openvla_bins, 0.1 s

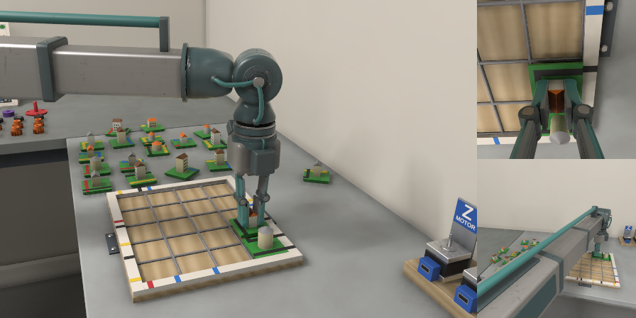R 20 91 736, -3 92 38, 93 -11 34, 13. Base. Camera 404, 2 -93 -38

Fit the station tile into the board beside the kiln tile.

128 130 128 128 128 128 0 128 128 128
